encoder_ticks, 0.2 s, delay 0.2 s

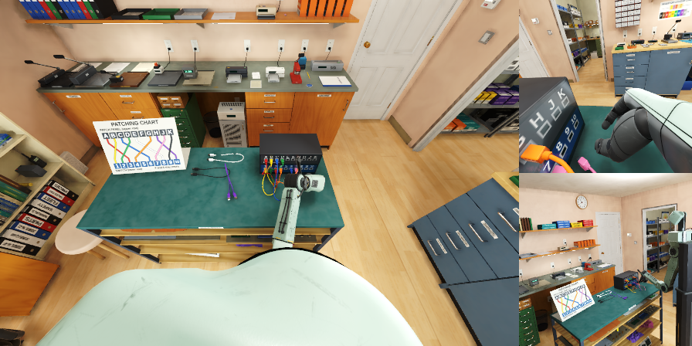R joints -15 11 97 -31 -70 99, 709 75 924, 57 29 -77, 37 -92 -7, 11, tips 19 36 149, 21 79 150, 8 53 89, -13 48 80. Torso joints 703. Base. Head 30 52. Camera 95 38 1676, 53 31 -79, 50 -87 0
1878,2177,3149,1692,1252,3169,11,19,36,149,21,79,150,8,53,89,-13,48,80,703,0,0,2048,2389,2639

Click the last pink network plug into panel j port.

1912,2283,3064,1804,1117,3070,12,20,35,148,21,78,150,7,53,90,-13,49,80,703,0,0,2048,2388,2639
